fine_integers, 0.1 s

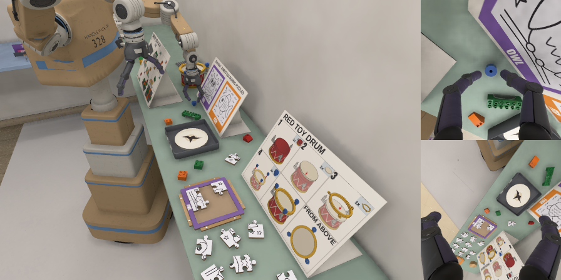R 343 -290 346, 0 0 -100, 48 88 0, 126, tips 0 -94 132, 0 94 134. L 428 140 40, 0 0 -100, 97 -26 0, 34, tips 0 26 146, 0 -25 146. Base. Camera 673 -1088 765, -10 77 -63, 99 11 -2
34272,-28993,34575,-7806,-30421,51,12610,0,-9428,13225,0,9384,13361,42777,14019,4031,24898,19148,-18,3421,0,2573,14554,0,-2508,14649,0,0,0

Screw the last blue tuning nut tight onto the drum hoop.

34283,-29016,34567,-7805,-30421,57,12610,0,-9423,13227,0,9447,13316,42823,14129,2543,24886,19136,10,3450,0,2624,14558,0,-2517,14644,2,-11,-3
